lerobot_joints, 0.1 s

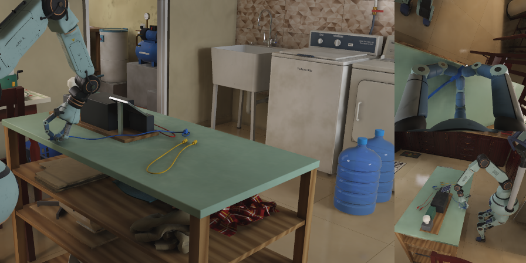R joints -18 38 105 27 53 -90, 333 227 11, -44 29 -85, 12 96 26, 11, tips 0 -14 132, 10 6 131, -12 7 132. Torso joints 255. Base. Camera -537 -1358 565, 69 67 -28, 70 -71 3
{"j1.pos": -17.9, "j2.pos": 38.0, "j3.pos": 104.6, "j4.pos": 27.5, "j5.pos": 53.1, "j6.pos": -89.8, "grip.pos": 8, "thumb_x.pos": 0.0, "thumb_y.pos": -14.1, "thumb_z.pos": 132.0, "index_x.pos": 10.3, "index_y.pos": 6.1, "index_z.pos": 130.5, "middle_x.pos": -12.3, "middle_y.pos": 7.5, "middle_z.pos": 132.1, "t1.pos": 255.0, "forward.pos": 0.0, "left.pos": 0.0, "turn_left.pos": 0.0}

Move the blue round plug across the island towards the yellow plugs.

{"j1.pos": -17.2, "j2.pos": 36.4, "j3.pos": 103.7, "j4.pos": 26.4, "j5.pos": 55.5, "j6.pos": -88.8, "grip.pos": 0, "thumb_x.pos": 0.0, "thumb_y.pos": -11.0, "thumb_z.pos": 130.3, "index_x.pos": 10.4, "index_y.pos": 5.6, "index_z.pos": 131.2, "middle_x.pos": -8.3, "middle_y.pos": 3.4, "middle_z.pos": 129.0, "t1.pos": 255.0, "forward.pos": 0.0, "left.pos": 0.0, "turn_left.pos": 0.0}
